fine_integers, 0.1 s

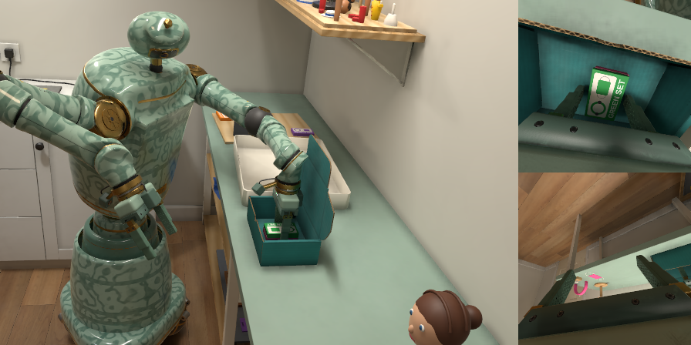R 426 -423 134, 58 3 -81, -17 98 -9, 110. L 597 -78 32, 0 -1 -100, -53 85 -1, 72. Base. Camera 928 -1226 784, -30 84 -44, 92 38 10
42622,-42282,13395,-2529,25077,-431,11000,59686,-7781,3179,8665,-30164,125,7192,0,0,0

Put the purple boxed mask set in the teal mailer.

42621,-42285,13394,-2531,25076,-437,11000,59608,-7738,4215,8670,-30171,132,7192,-2,-12,-1
